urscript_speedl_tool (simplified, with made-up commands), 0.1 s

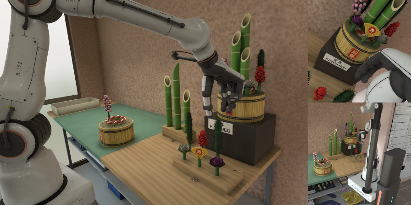R 222 202 651, -1 100 0, 85 0 53, 66, tips 21 23 177, 34 110 178, 9 110 178, -14 57 93, -30 55 85. Base. Camera 461, -2 23 97, 100 7 0

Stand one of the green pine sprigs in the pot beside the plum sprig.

speedl(in_tool([0.006, -0.004, 0.133, 0.00, 0.00, 0.00]), a=5)
rq_move(130)
set_thumb([0.000, 0.000, 0.000])
set_index([0.000, 0.000, 0.000])
set_middle([0.000, 0.000, 0.000])
set_ring([0.000, 0.000, 0.000])
set_little([0.000, 0.000, 0.000])
set_base([0.000, 0.000, 0.00])
